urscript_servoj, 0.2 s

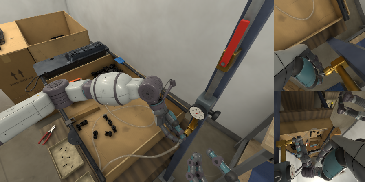R joints 122 76 -76 96 -22 69 -27, 731 -317 412, 51 84 20, -51 47 -72, 18, tips 21 39 153, 29 77 155, 6 77 154. L joints 117 16 -69 79 94 -78 150, 826 -208 258, 0 -94 -35, -1 -35 94, 10, tips 17 -42 153, 32 -71 155, 6 -73 154. Torso joints 311. Camera 481 -291 853, 49 49 -72, 71 -70 0
servoj([2.1330, 1.3231, -1.3323, 1.6737, -0.3797, 1.2021, -0.4697]) # right
rq_move(216) # right
set_thumb([0.021, 0.039, 0.153]) # right
set_index([0.029, 0.077, 0.155]) # right
set_middle([0.006, 0.077, 0.154]) # right
servoj([2.0359, 0.2733, -1.2058, 1.3715, 1.6411, -1.3598, 2.6176]) # left
rq_move(234) # left
set_thumb([0.017, -0.042, 0.153]) # left
set_index([0.032, -0.071, 0.155]) # left
set_middle([0.006, -0.073, 0.154]) # left
set_torso([0.311])

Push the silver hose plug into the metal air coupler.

servoj([2.1321, 1.3212, -1.3328, 1.6709, -0.3797, 1.2028, -0.4705]) # right
servoj([2.0347, 0.2744, -1.2049, 1.3738, 1.6341, -1.3533, 2.6243]) # left
rq_move(255) # left
set_thumb([0.021, -0.057, 0.148]) # left
set_index([0.030, -0.060, 0.151]) # left
set_middle([0.006, -0.068, 0.152]) # left
